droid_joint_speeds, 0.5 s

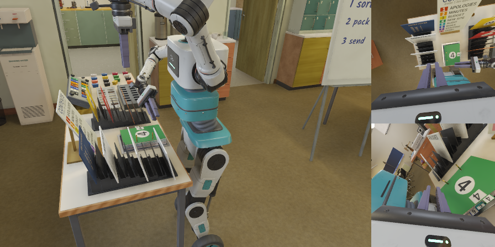R joints 32 71 -72 133 -60 34 -17, 225 -45 931, -13 90 -41, 50 -29 -81, 18. L joints 150 31 -111 94 -40 101 -118, 361 146 1267, 0 1 -100, 6 -100 0, 14. Torso joints 398. Base. Camera 425 1107 1540, -26 -83 -49, -96 29 3

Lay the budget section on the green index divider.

[0.66, -0.68, -0.10, -0.07, -0.74, 0.55, 0.80, 0.86, 0.00, 0.00, 0.00, 0.00, 0.00, 0.00, 0.00, 0.89, 0.000, 0.000, 0.000, 0.000]
